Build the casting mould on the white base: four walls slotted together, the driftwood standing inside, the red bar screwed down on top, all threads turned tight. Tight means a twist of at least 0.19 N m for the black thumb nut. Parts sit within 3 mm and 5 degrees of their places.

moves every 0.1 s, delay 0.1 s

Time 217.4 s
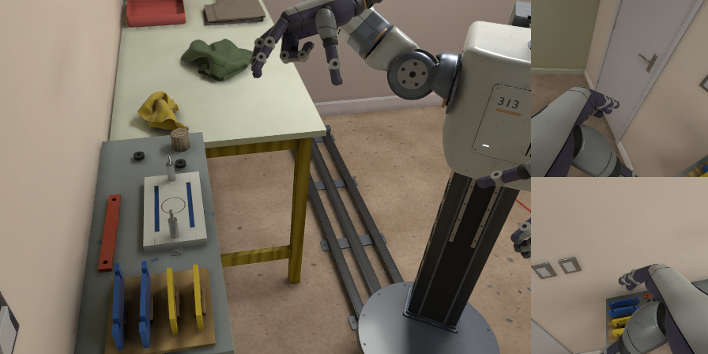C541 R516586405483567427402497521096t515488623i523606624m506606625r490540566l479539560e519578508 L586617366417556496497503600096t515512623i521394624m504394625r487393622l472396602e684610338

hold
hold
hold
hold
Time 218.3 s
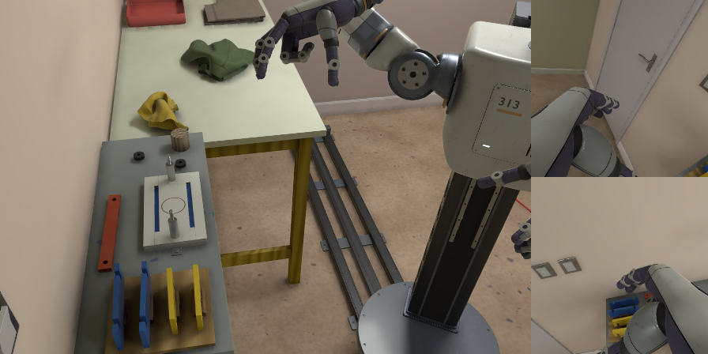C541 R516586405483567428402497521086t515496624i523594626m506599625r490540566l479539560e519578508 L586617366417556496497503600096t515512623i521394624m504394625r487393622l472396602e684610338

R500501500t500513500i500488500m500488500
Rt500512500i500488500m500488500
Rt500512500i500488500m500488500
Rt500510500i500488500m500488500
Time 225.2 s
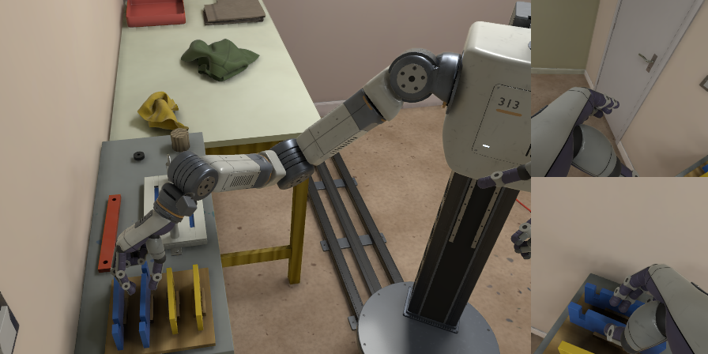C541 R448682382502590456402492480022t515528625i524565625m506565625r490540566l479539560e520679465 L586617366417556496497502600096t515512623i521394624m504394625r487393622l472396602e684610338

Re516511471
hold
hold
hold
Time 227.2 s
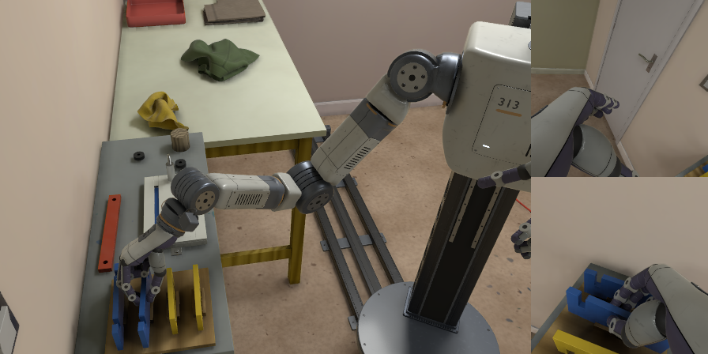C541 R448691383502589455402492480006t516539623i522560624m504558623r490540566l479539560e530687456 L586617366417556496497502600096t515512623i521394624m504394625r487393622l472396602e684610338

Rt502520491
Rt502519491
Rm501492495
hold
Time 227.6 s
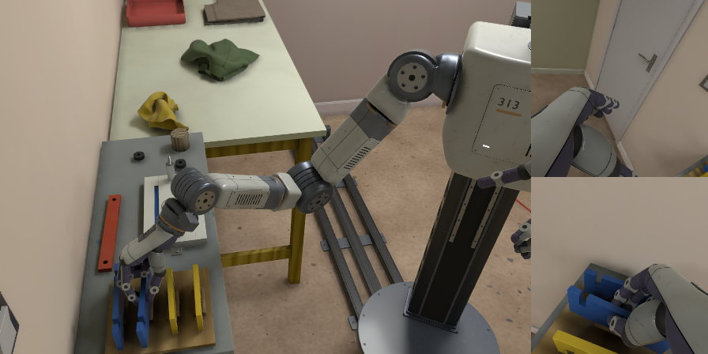C541 R448691383502589455402492480004t517540623i522560625m503559623r490540566l479539560e530687456 L586617366417556496497502600096t515512623i521394624m504394625r487393622l472396602e684610338

Rt502518492
hold
hold
R500492500
R500484502
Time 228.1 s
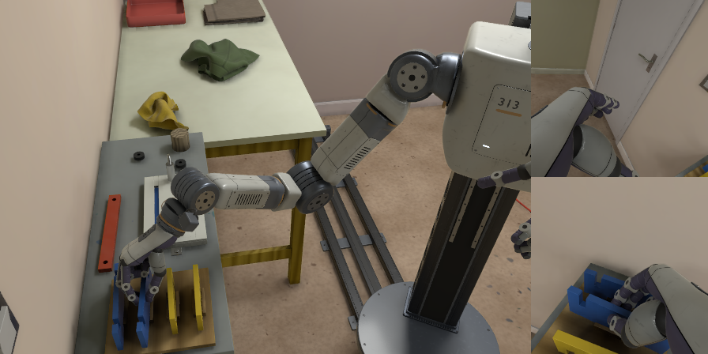C541 R448691383502589455402492480004t517540622i522560625m504559623r490540566l479539560e530687456 L586617366417556496497502600096t515512623i521394624m504394625r487393622l472396602e684610338

R500481510500500501500
R499485521500500502500
R498487537500499504500
R498487549500499505500
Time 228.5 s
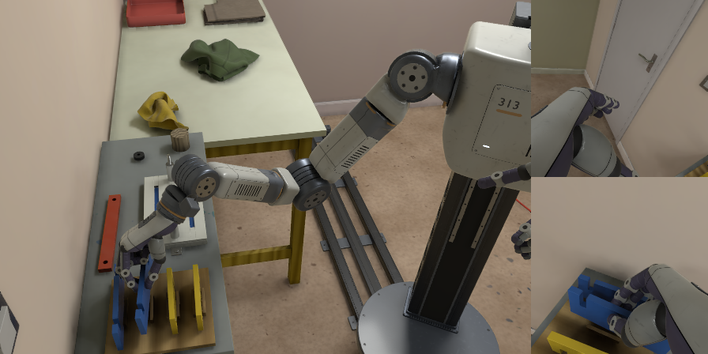C541 R448685388500589455402490480004t517540622i522561625m504558622r490540566l479539560e528686457 L586617365417556496497502600096t515512623i521394624m504394625r487393622l472396602e684610338

R498488556499498506500
R498489559499498506500
R497490560499498507500
R497492560500498507500
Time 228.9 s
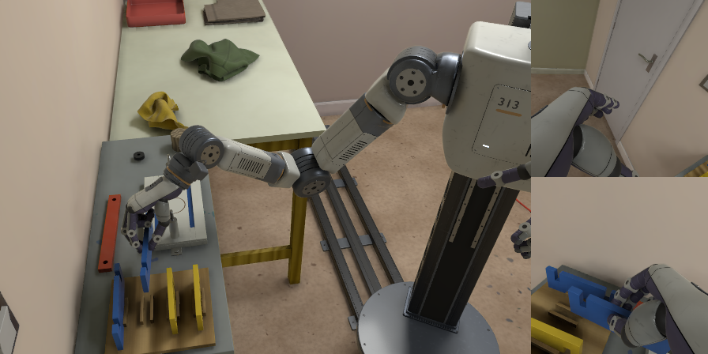C541 R446681409494589454404482478004t517540622i522561625m504558622r490540566l479539560e530688471 L586617366417556496497502600096t515512623i521394624m504394625r487393622l472396602e684610338

R498494559500498507500
R498495560500498507500
R498498560500499507500
R497501559500499507500
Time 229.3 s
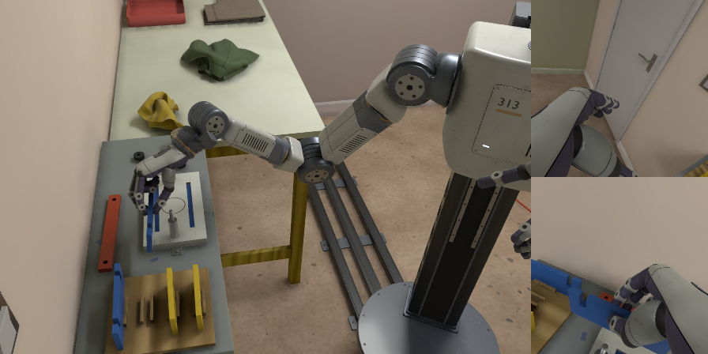C541 R445678432487588454407473476004t517540622i522561625m504558622r490540566l479539560e536689485 L586617366417556496497502600096t515512623i521394624m504394625r487393622l472396602e684610338

R498507555499499506500
R498513548499499505500
R499518532500499503500
R499518516
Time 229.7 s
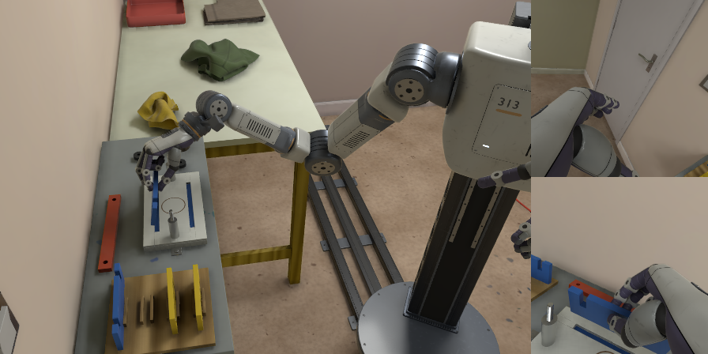C541 R443681452481586452409466475004t517540622i522561625m504558622r490540566l479539560e542690494 L586617366417556496497502600096t515512623i521394624m504394625r487393622l472396602e684610338

R499514505500500501500
hold
hold
hold
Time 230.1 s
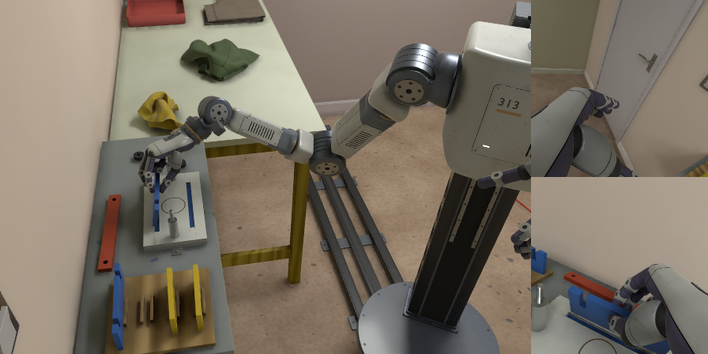C541 R443686454480586452410464475004t517540622i522561625m504558622r490540566l479539560e546691495 L586617365417556496497502600096t515512623i521394624m504394625r487393622l472396602e684610338

R501502499499498501500
R501505499497496502500
R501508500
R500508501
R500507500
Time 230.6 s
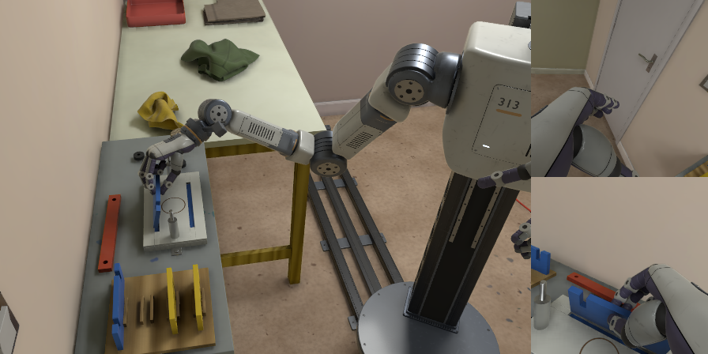C541 R443687454480584450411462473004t517540622i522561625m504558622r490540566l479539560e547692495 L586617366417556496497502600096t515512623i521394624m504394625r487393622l472396602e684610338

R500506499
R501504497499500500500
R501502497
R501502498498500500500
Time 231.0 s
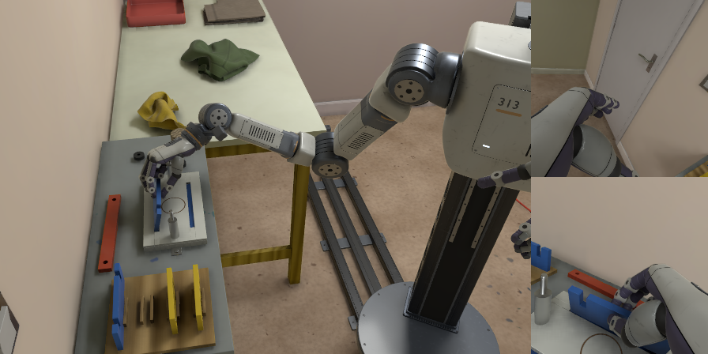C541 R443690454480584449412462473004t517540622i522561625m504558622r490540566l479539560e548693494 L586617366417556496497503600096t515512623i521394624m504394625r487393622l472396602e684610338

R500502500497500499500
R501502501497500499500
R501501502
R503500502500500499500
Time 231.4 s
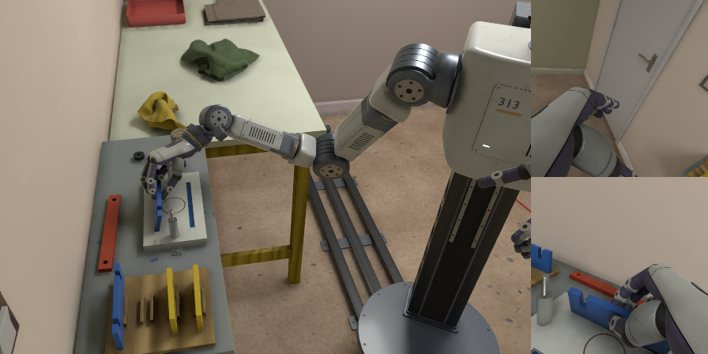C541 R443690453481582447411462474004t517540622i522561625m504558622r490540566l479539560e548693494 L586617366417556496497503600096t515512623i521394624m504394625r487393622l472396602e684610338

R503499501501500498500
R500499500502500493500
R495499499502500488500
R492500499502500486500
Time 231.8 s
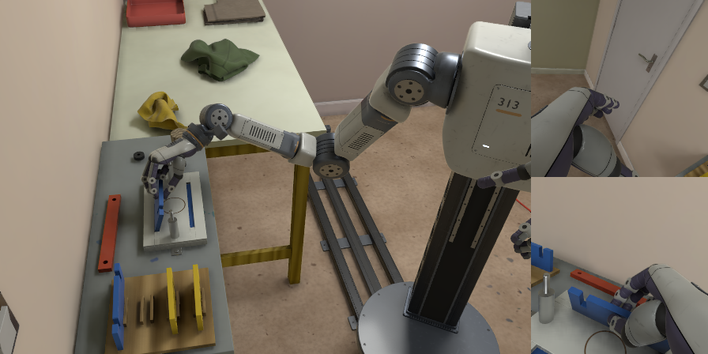C541 R444690454483583447410465474004t517540622i522560625m504559622r490540566l479539560e547692495 L586617366417556496497502600096t515512623i521394624m504394625r487393622l472396602e684610338

R491502499502500486500
R492503499502500488500
R493503499502500491500
R496502499501500495500
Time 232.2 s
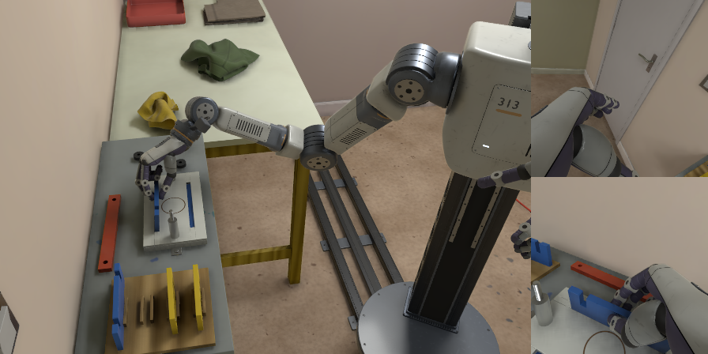C541 R442691453498586450405482473004t517540622i522560625m504559622r490540566l479539560e539687496 L586617366417556496497503600096t515512623i521394624m504394625r487393622l472396602e684610338

R498502499501500498500
hold
hold
Rt501509496i500495498m500496498
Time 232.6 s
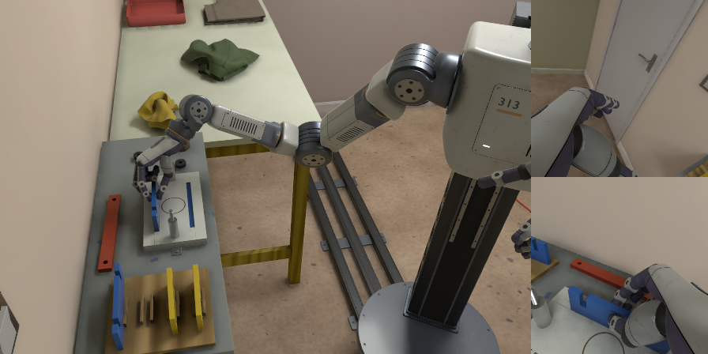C541 R441691453502587451405487473005t517540622i522561625m504559622r490540566l479539560e536685496 L587617366417556496497503600096t515512623i521394624m504394625r487393622l472396602e684610338

R500501500t499500500i500499500m500499500
Rt500498500i500502500m500502500
Rt500497500i500504500m500504500
Rm500503500
hold
Rt499494501i501500500m501500501
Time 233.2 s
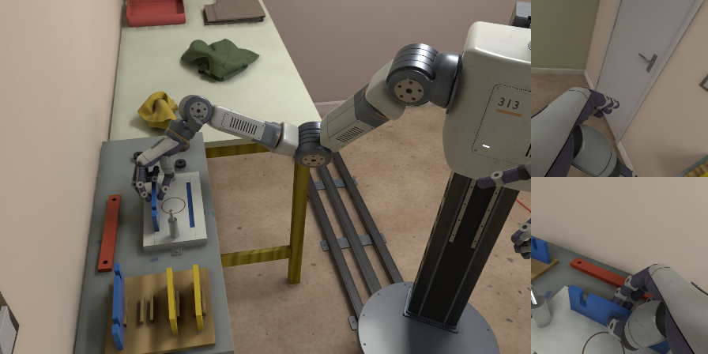C541 R441691453502587451405487473012t517537622i522565625m504562622r490540566l479539560e536686496 L586617366417556496497502600096t515512623i521394624m504394625r487393622l472396602e684610338

R500495500t499493501m502501502
R500486500t499494501m502502502
R499479496t499496501i501501501
R499477490m501502501
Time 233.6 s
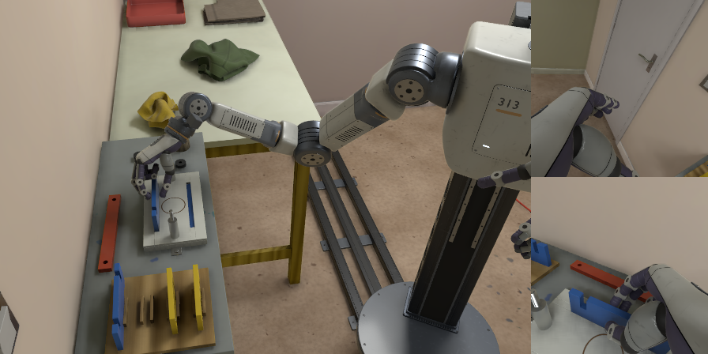C541 R441688453502587451405487473019t516530624i523564625m506564624r490540566l479539560e536685497 L586617366417556496497503600096t515512623i521394624m504394625r487393622l472396602e684610338

R498482476
R497486461501501499500
R495490448
R495493442501501499500
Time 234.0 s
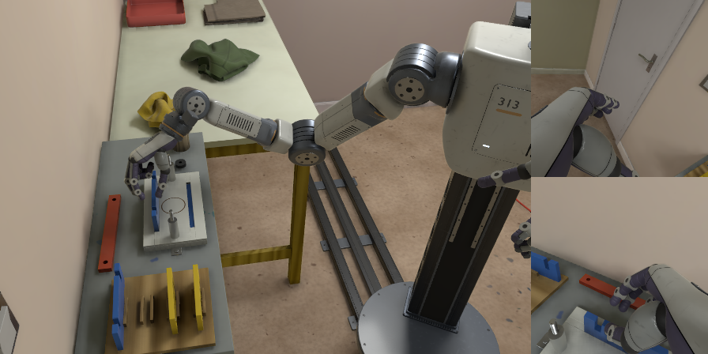C541 R440681443503587451404488473022t515528624i524566626m507565625r490540566l479539560e531683494 L586617366417556496497503600096t515512623i521394624m504394625r487393622l472396602e684610338

R495496439501501499500
R495498439502501499500
R494498438502502499500
R494499438
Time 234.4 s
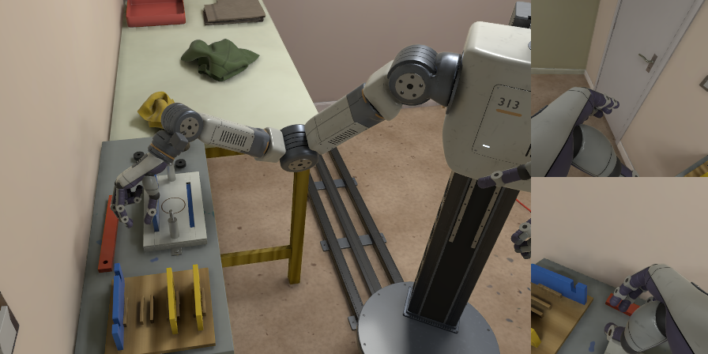C541 R438680420503588453404490474022t515528624i524566626m507565625r490540566l479539560e524680485 L586617366417556496497503600096t515512623i521394624m504394625r487393622l472396602e683610338

R495501439501501499500
R495502439501501500500
R495503442501501500500
R496504446501501500500
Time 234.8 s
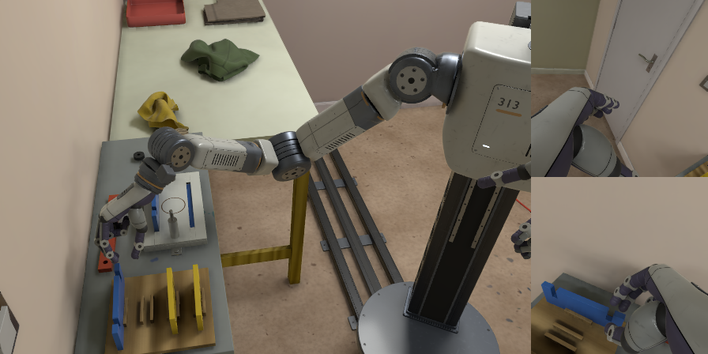C541 R436680396503589455403491475022t515528624i524566626m507565625r490540566l479539560e518677472 L586617366417556496497503600096t515512623i521394624m504394625r487393622l472396602e683610338

R497506459501501499500
R498508474
R499508488
R500505496
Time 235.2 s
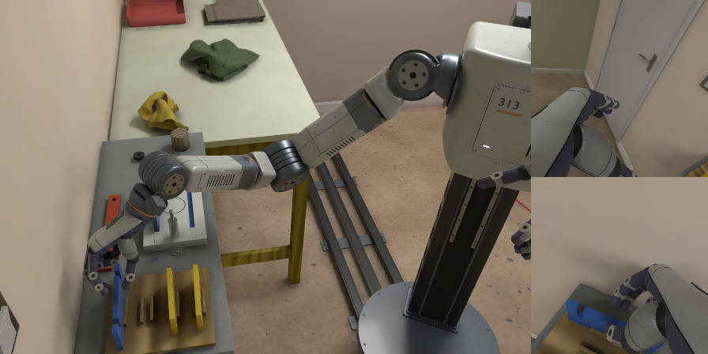C541 R436683382504590456403493476022t515528624i524566626m507565625r490540566l479539560e515674460 L586617365417556496497502600096t515512623i521394624m504394625r487393622l472396602e683610338

hold
hold
hold
R500508500
R500515500500500501500
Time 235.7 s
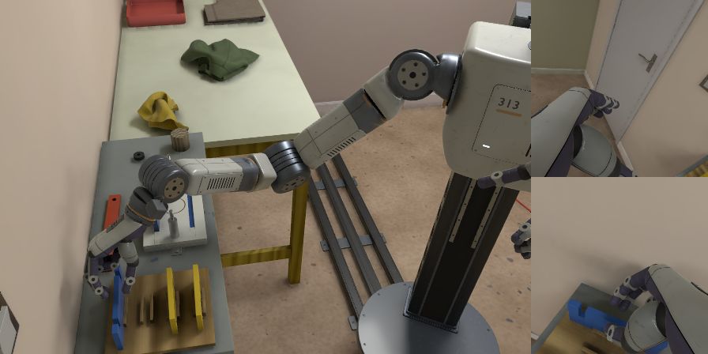C541 R436684381504590456403492476022t515528624i524566626m507565625r490540566l479539560e516674459 L586617365417556496497502600096t515512623i521394624m504394625r487393622l472396602e684610338

R500520500
R499518500
R500512499
hold
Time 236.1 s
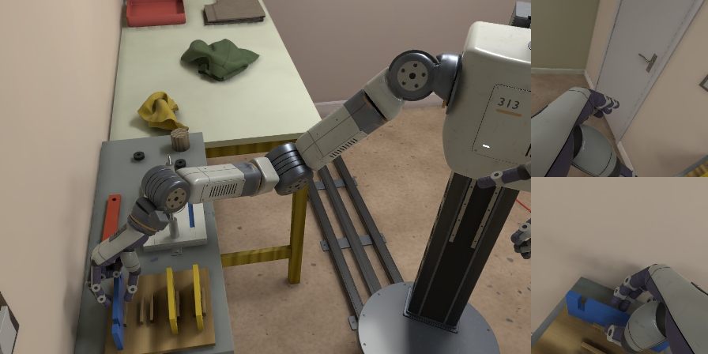C541 R435690381503590456403492476022t515528624i524566626m507565625r490540566l479539560e518676459 L586617366417556496497502600096t515512623i521394624m504394625r487393622l472396602e684610338

hold
hold
Rt500507500i498496500m498496501
Rt502515497i498491498m498491497
Rt502517496
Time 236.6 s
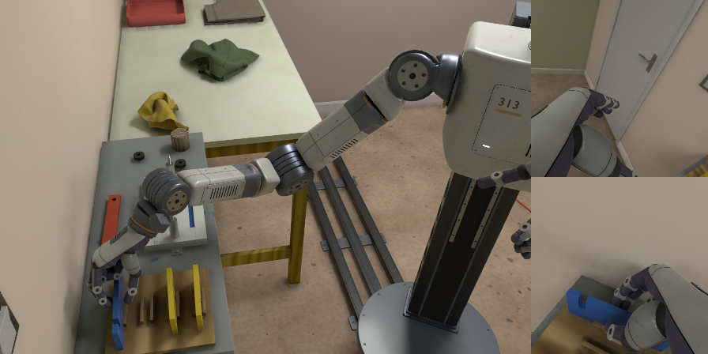C541 R436691381503590456403492476017t515532624i522564626m505563626r490540566l479539560e518677459 L586617366417556496497503600096t515512623i521394624m504394625r487393622l472396602e684610338

Rt503517495i499491497m499492496
Rt503519493i499491497m500492496
Rt502519492
Rm500492496
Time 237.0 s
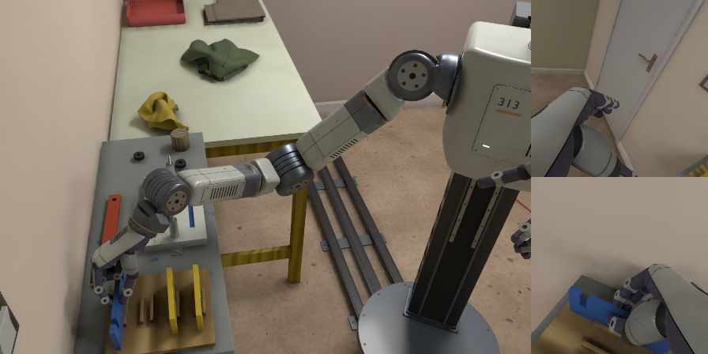C541 R436691381503590456403492476005t517540623i522560625m504558623r490540566l479539560e518677459 L586617366417556496497502600096t515512623i521394624m504394625r487393622l472396602e684610338

hold
hold
R500492501
R500484502
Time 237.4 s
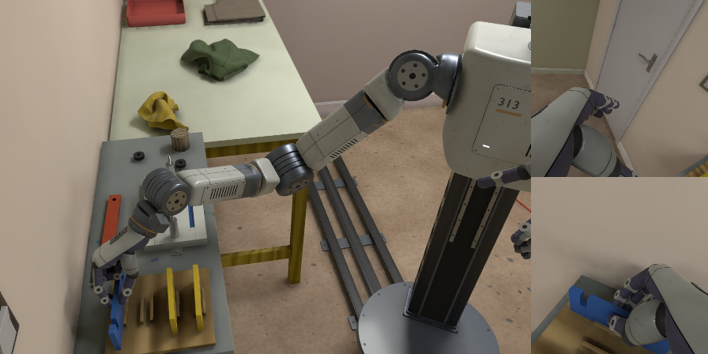C541 R436691381503590456403492476004t517540623i522560625m503558623r490540566l479539560e518677459 L586617366417556496497502600096t515512623i521394624m504394625r487393622l472396602e684610338

R504477510
R508477521500500501500
R513475534500499503500
R516474543499499504500
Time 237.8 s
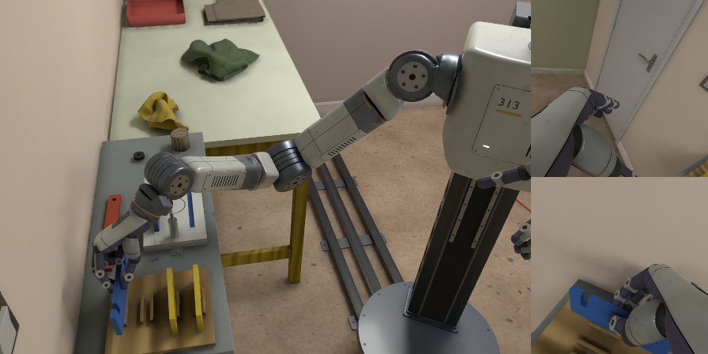C541 R437683386502590456403491476004t517540623i521561625m503558623r490540566l479539560e517676462 L586617365417556496497502600096t515512623i521394624m504394625r487393622l472396602e684610338

R519473548499499504500
R519474550500499504500
R520475551500499505500
R520477552500499505500
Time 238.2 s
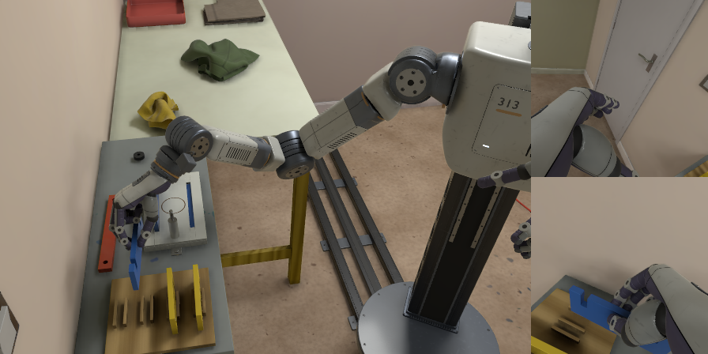C541 R444673404497589455404485475004t517540623i521561625m503558623r490540566l479539560e520679476 L586617366417556496497502600096t515512623i521394624m504394625r487393622l472396602e684610338

R520480553500499505500
R520483554500499505500
R521487554500499505500
R521491555500499505500
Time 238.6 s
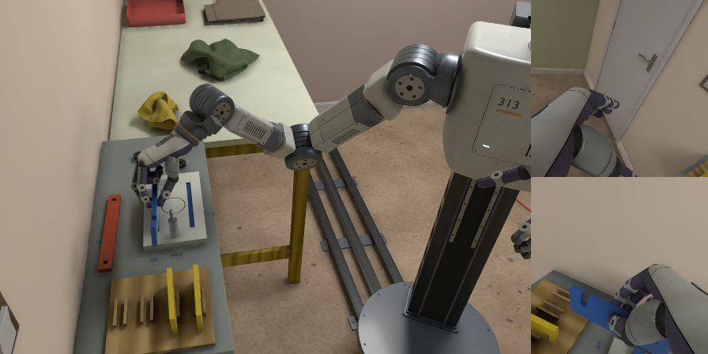C541 R451665424491589454406477475004t517540623i521561625m503558623r490540566l479539560e528682489 L586617366417556496497502600096t515512623i521394624m504394625r487393622l472396602e684610338

R521497555500499505500
R521505555500499505500
R520518551500499505500
R517529545500499504500
